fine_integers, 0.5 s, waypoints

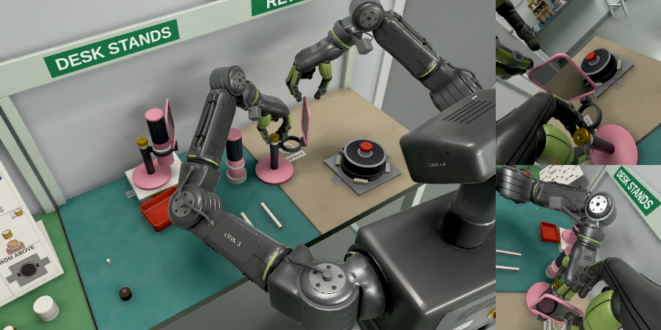R 502 9 1052, -2 5 -100, 38 92 4, 29, tips 15 25 124, 24 69 125, 6 69 125, -10 40 66, -21 39 59. L 524 88 930, 1 -2 -100, -2 100 -2, 16, tips 18 -30 124, 24 -63 125, 6 -59 124, -10 -43 56, -22 -41 51. Base. Camera -218 433 1647, 67 -24 -71, -38 -92 -4
50188,895,105158,-6025,-30560,-754,2873,1522,2500,12376,2351,6888,12498,591,6857,12520,-961,4002,6575,-2115,3854,5906,52384,8842,93019,-317,31305,-244,1585,1826,-3025,12400,2369,-6300,12529,556,-5919,12438,-994,-4304,5561,-2167,-4141,5124,0,0,0

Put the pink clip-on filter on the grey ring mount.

49734,-2446,107342,-8440,-30061,-522,2998,1522,2400,12376,2353,6877,12498,591,6957,12520,-966,4001,6556,-2074,3864,5896,52362,8920,92815,-4228,31071,-66,274,1729,-3208,12346,2384,-6225,12471,527,-5939,12412,-1017,-4253,5583,-2117,-4120,5147,0,19,3
